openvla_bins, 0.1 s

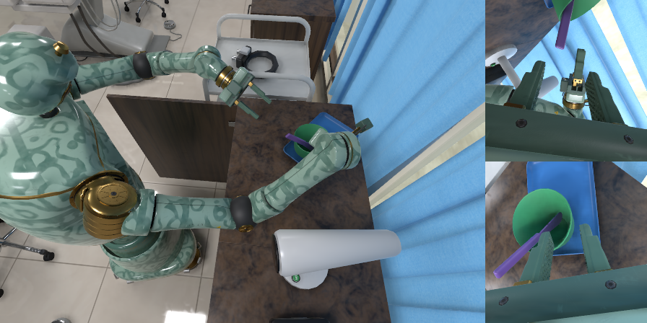R 251 -43 693, 28 -11 95, 78 61 -16, 32. L 57 -164 736, 77 63 8, 61 -70 -37, 49. Camera 1653, 0 -50 -86

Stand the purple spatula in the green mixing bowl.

done
